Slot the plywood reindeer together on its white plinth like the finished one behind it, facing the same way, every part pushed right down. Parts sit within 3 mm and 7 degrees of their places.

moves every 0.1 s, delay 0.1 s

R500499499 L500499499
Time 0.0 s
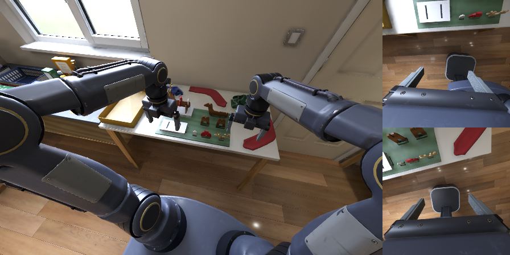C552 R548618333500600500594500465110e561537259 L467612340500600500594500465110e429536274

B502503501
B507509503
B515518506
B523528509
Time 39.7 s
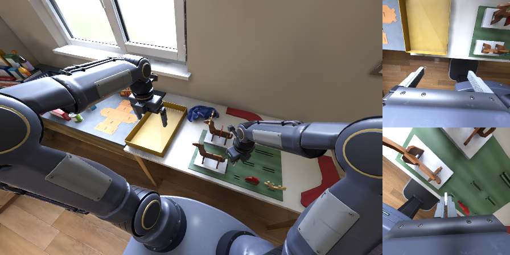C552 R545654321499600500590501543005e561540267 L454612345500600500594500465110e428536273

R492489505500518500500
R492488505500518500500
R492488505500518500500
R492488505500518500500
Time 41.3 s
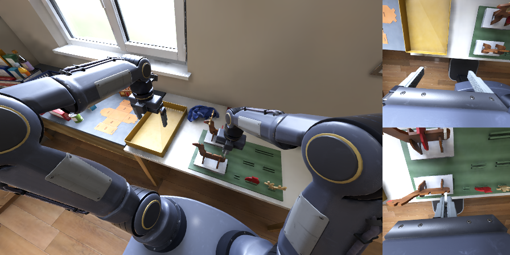C552 R535646328500600500594500467005e548540267 L454612345500600500594500465110e428536273

hold
hold
R501505499
R500512499500501500500
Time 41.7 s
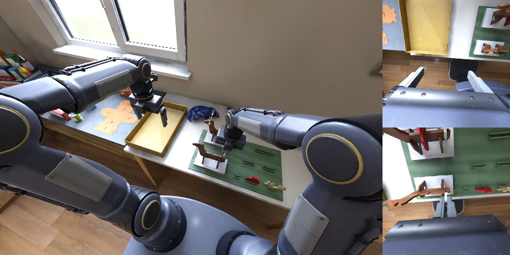C552 R535646328500600500594500467005e548540267 L454612345500600500594500465110e428536273

R500517499
R500518499
R501516499
R500512499
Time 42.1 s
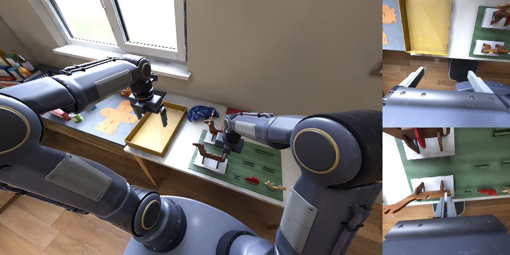C552 R535654328500600500594500466005e547542271 L454612345500600500594500465110e428536273

R500510499
R501508499
R501505499
hold
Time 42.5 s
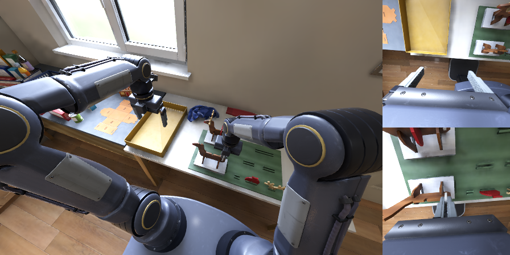C552 R535658328500600500594500466005e546543274 L454612345500600500594500465110e428536273

hold
R500500499500500500512
R500500499500500500517
hold
hold
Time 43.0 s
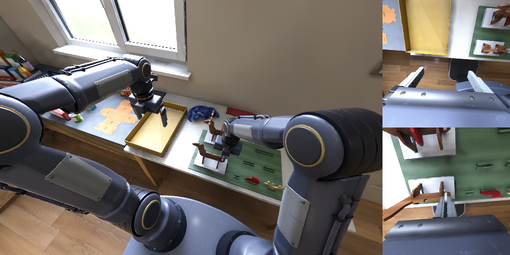C552 R535658328500600500594500466005e546543274 L454612345500600500594500465110e428536273

R501500498
hold
hold
R500498499
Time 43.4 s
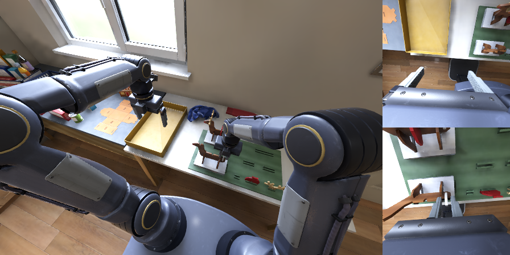C552 R535658328500600500594500466022e546543274 L454612345500600500594500465110e428536273

R500492499
R501485499
R502476498500498500500
R504471497500495500508
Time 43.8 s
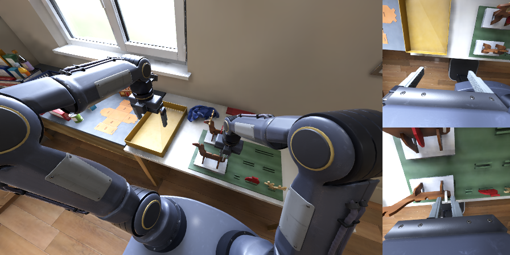C552 R535654328500600500594500466022e547542272 L454612345500600500594500465110e429536273

R509479494500490500500
R513491492500484500500
R515500490500482500500
R516504490500481500500
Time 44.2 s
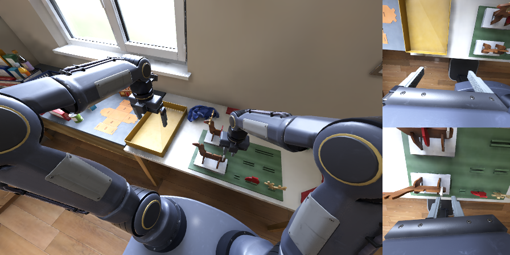C552 R539647326500600500599500484030e552539266 L454612345500600500594500465110e428536273

R516505490500481500500
R516506490500481500500
R515506490500482500500
R516505490500481500500
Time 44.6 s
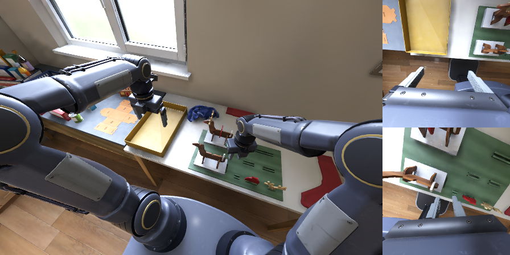C552 R546649322500600500599500512030e558539265 L454612345500600500594500465110e428536273

R516505490500481500500
R515506490500482500500
R516506490500482500500
R516506490500481500500
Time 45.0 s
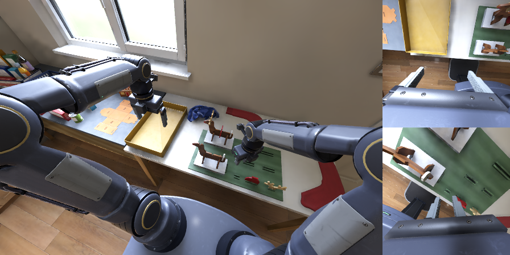C552 R552652318500600500592500539030e564539263 L454612345500600500594500465110e428536273

R516505490500481500500
R515505490500481500500
R515506490500482500500
R515506490500481500500
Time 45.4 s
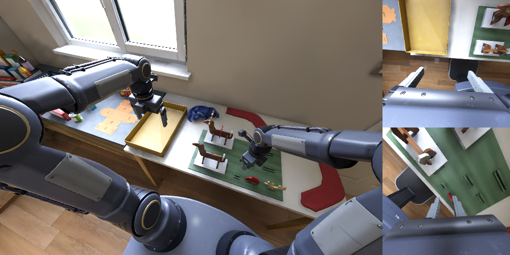C552 R559655314499600500578501563030e570539261 L454612345500600500594500465110e428536273

R515505490501481500500
R516505490501482499500
R516506490500481499500
R516507490500481500500
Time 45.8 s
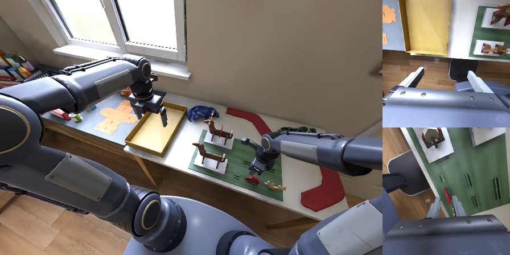C552 R566657310500600500557500582030e574540259 L454612345500600500594500465110e428536273

R515511490500482500500
R513516491500484500500
R507516495500491500500
R503514498500497500500
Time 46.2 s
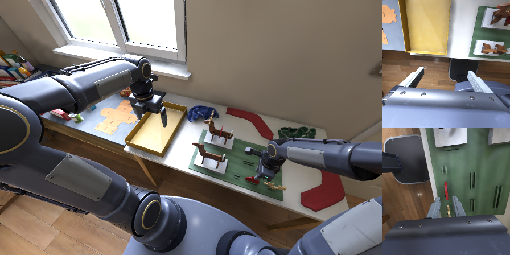C552 R572663307500600500535500594030e579542259 L454612345500600500594500465110e428536273

R501509498500499500500
hold
R500500499
hold
hold
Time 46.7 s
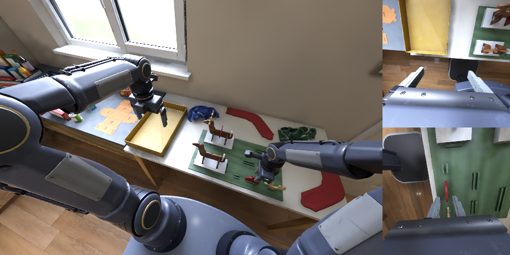C552 R572666307500600500533500594030e580543262 L454612345500600500594500465110e428536273

R500504500500500500487
R500510500
R500517500
R500521499
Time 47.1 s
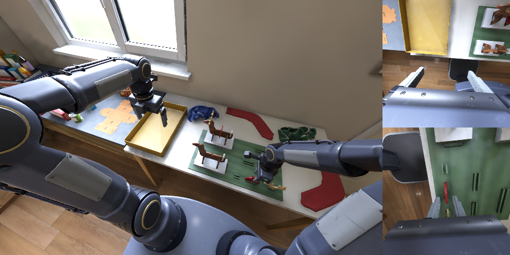C552 R572669307500600500533500594029e580544265 L454612345500600500594500465110e428536273

R500519499
R500512499
R500505499
hold
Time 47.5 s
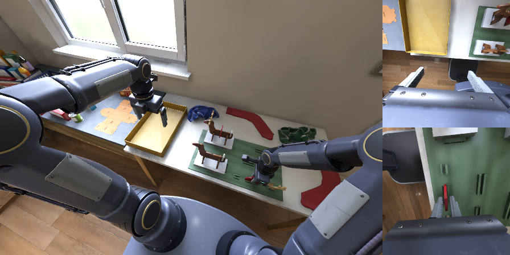C552 R572676307500600500533500594017e580548271 L454612345500600500594500465110e428536273

R499500499
R499500499500500500483
hold
hold
hold
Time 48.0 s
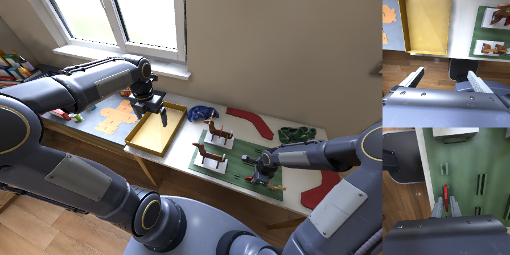C552 R572676307500600500533500594017e580548272 L454612345500600500594500465110e428536273

hold
hold
hold
hold
R500492499
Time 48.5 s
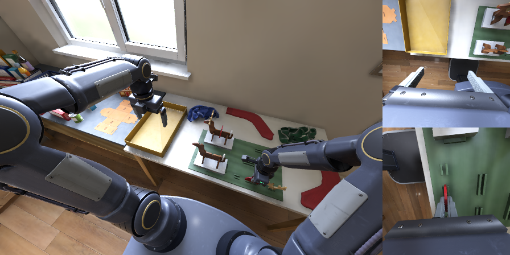C552 R572676307500600500533500594006e580548272 L454612345500600500594500465110e428536273

R500483499
R500470499
R500458500500501500500
R499449500
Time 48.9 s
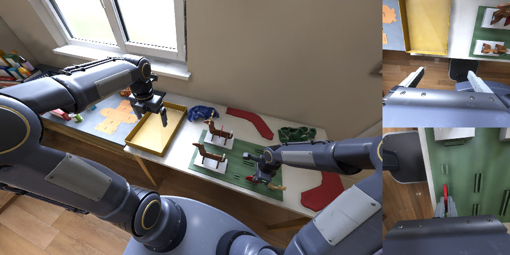C552 R572669307500600500533500594006e580545265 L454612345500600500594500465110e428536273

R496446501500503500500
R490453504500509500500
R484464507500515500500
R480474510500518500500
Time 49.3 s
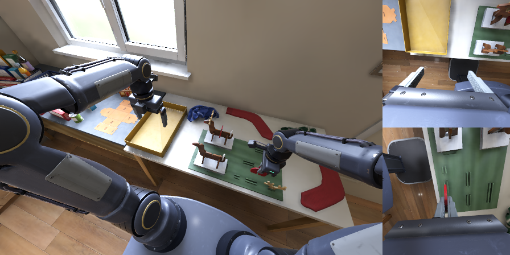C552 R570648308500600500540500592006e578538249 L454612345500600500594500465110e428536273

R479483511500519500500e487497504
R479490510500519500500
R479493510500519500500
R479495509500519500500
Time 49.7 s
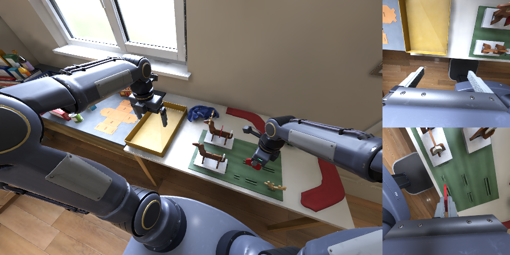C552 R561640313500600500563500577006e574536249 L454612345500600500594500465110e428536273

R479496509500519500500
R479496510500519501500
R479496510500519501500
R479496510500519500500
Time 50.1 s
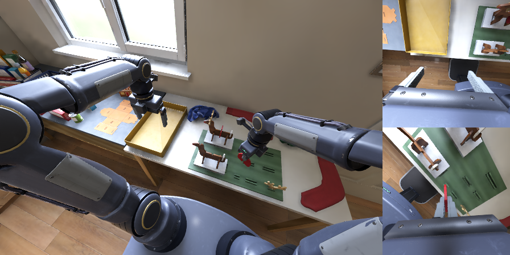C552 R553638317500600500581500559006e569536254 L454612345500600500594500465110e428536273

R479496510500519500500
R479496510501519500500
R479496510501519500500
R479496509500518500500
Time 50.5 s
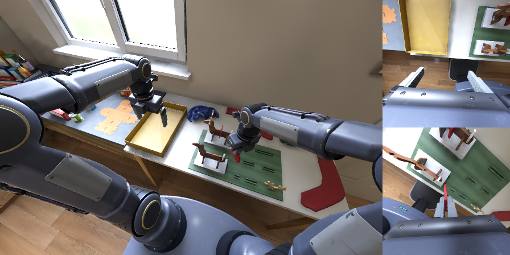C552 R544637321500600500594500534006e563537258 L454612345500600500594500465110e428536273

R479495510500519500500
R480496509500519500500
R479496509501519501500
R479497510501519500500
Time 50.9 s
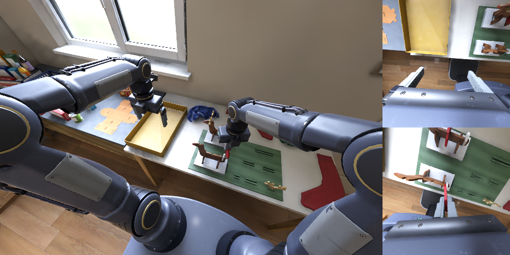C552 R534635326500600500600500503006e557538262 L454612345500600500594500465110e428536273

R479500510500519500500
R481509509500518500500
R484517507500515501500
R490518504500509500500
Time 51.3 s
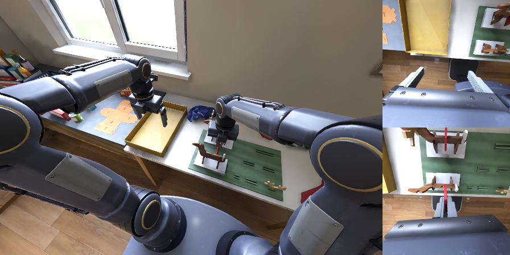C552 R525636331500600500597500475006e549539267 L454612345500600500594500465110e429536273

R497515501501504500500
R500509499
hold
hold
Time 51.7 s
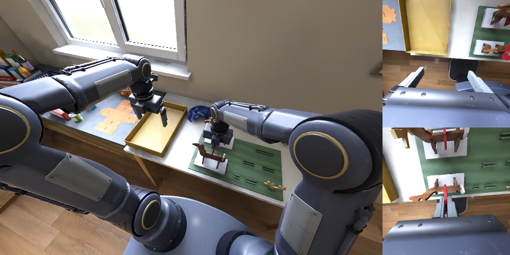C552 R522642332500600500594500466006e546541270 L454612345500600500594500465110e429536273

hold
hold
R500505499
R500512500499500500500
R501516500
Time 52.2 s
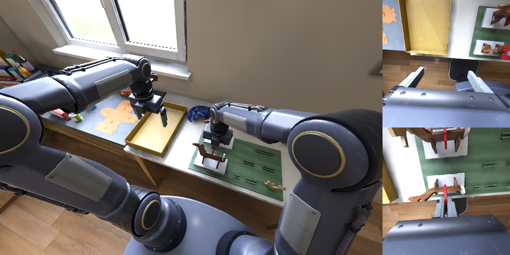C552 R522644332500600500594500467006e546542271 L454612345500600500594500465110e428536273

R501516500
R501516498
R500513498
R500510499
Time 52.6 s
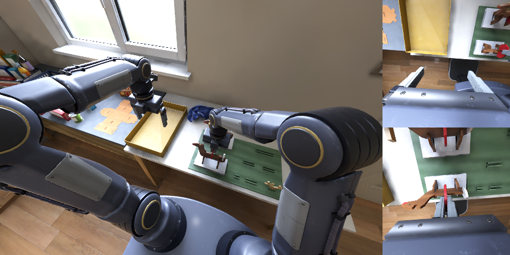C552 R522651332500600499594500466006e544544275 L454612345500600500594500465110e429536273

R501509499
R501508499
R501508499
R500509499
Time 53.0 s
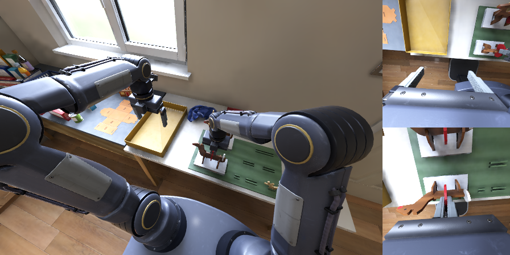C552 R522655333500600499594500466006e543546277 L454612345500600500594500465110e428536273

R500509499
hold
hold
hold
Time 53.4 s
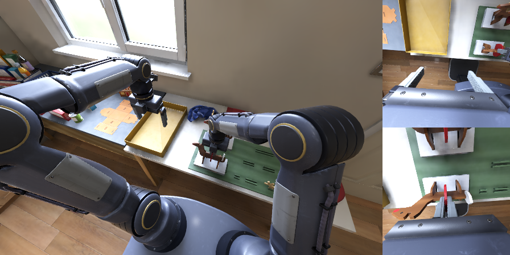C552 R522658333500600500594500467006e543547278 L454612345500600500594500465110e429536273

hold
hold
hold
hold
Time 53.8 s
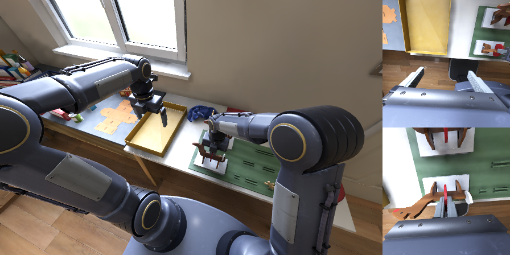C552 R522658333500600500594500467006e543547278 L454612345500600500594500465110e429536273

hold
R501501498500500500511
R501500498500500500516
hold
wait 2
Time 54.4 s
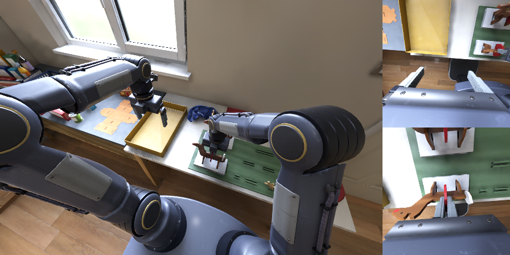C552 R522658333500600500594500467006e543547278 L454612345500600500594500465110e429536273

R501499499
hold
R501498499
R500492499
R500484499
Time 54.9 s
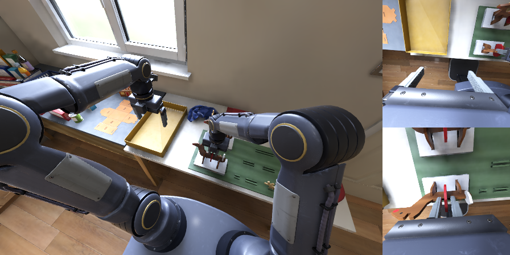C552 R522658332500600499594500466022e543547278 L454612345500600500594500465110e429536273

R502473498500499500500
R505467497500497500508
R514476493500491500500
R523489488500486500500
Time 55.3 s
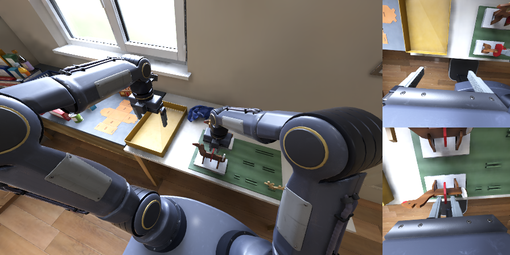C552 R523648332500600500595500468022e546543273 L454612345500600500594500465110e429536273

R530499485500483500500
R530504485500481500500
R531506484500481500500
R532506484500481500500
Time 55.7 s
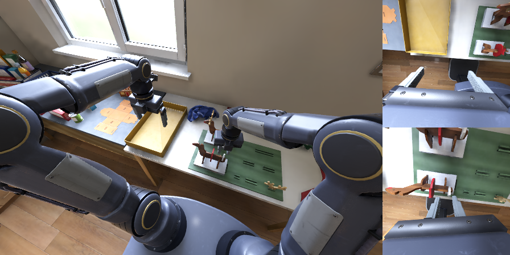C552 R534646327500600500600500492030e555540268 L454612345500600500594500465110e428536273

R532506484500480500500
R532506484500480500500
R532506484500481500500
R532506484500481500500
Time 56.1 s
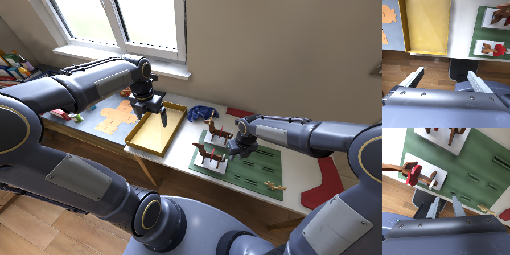C552 R548649321500600500598500521030e564539264 L454612345500600500594500465110e428536273

R531506484500481500500
R531505484500481500500
R533505484500480500500
R532506484500480500500
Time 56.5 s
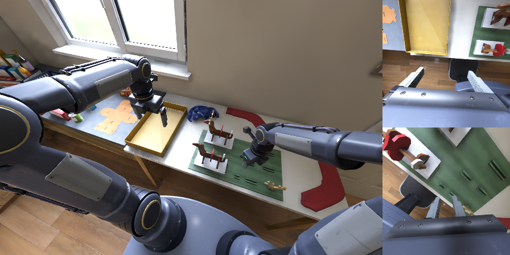C552 R561652314499600500588501548030e573539259 L454612345500600500594500465110e428536273

R532506484500480500500
R531506485500480499500
R531506484500481499500
R531506484500481500500
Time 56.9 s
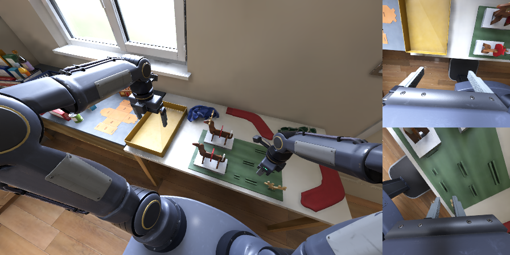C552 R575655308500600500570501572030e580540254 L454612345500600500594500465110e428536273

R531505485501481500500
R531506485500481500500
R528510486500482500500
R524515488500485500500
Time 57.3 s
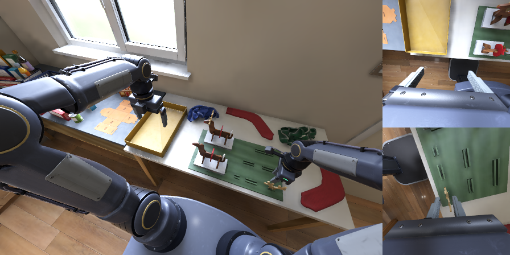C552 R588657302499600500547500588030e585541249 L454612345500600500594500465110e428536273

R514517492500491499500
R505515497
R500509499
R500503499500500500500
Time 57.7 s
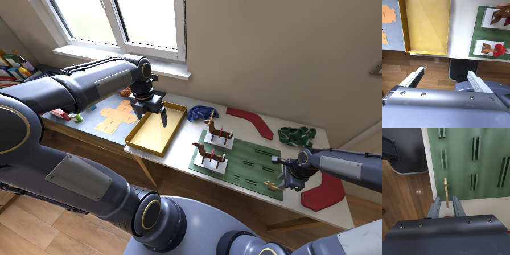C552 R595664299500600500533500594030e589543251 L454612345500600500594500465110e428536273

hold
hold
hold
R499507500501500500487
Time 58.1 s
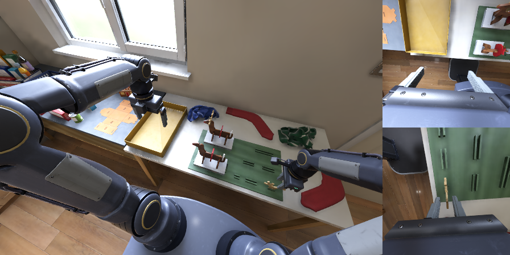C552 R595665299500600500533500594030e589544252 L454612345500600500594500465110e428536273

R499515501
R500523500
R500527499e504512525
R500524499
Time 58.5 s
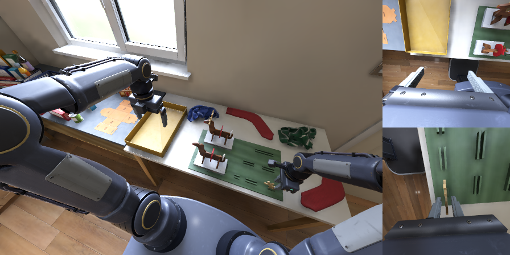C552 R595673299500600500533500594018e591546257 L454612345500600500594500465110e428536273

R499518499
R500509499
R500502499
hold
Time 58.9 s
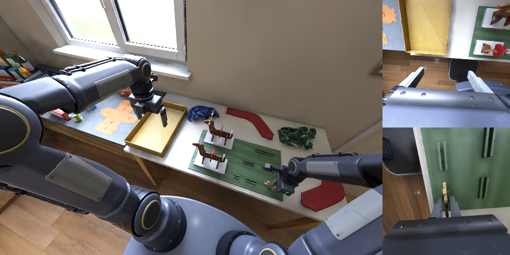C552 R595679299500600500533500594017e592550264 L454612345500600500594500465110e428536273

R500499500500500500483
hold
hold
hold
hold
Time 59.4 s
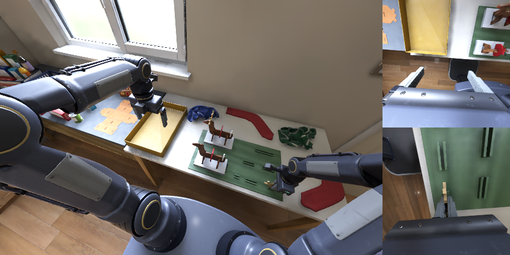C552 R595679299500600500533500594006e592550264 L454612345500600500594500465110e428536273

hold
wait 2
R500492499
R499483499
R496470501500502500500
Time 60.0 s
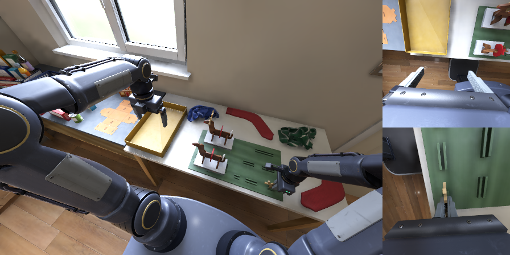C552 R595677299500600500533500594005e592550263 L454612345500600500594500465110e428536273

R491460503500504500500
R480461508500510500500
R469468512500515500500
R464476515500518500500
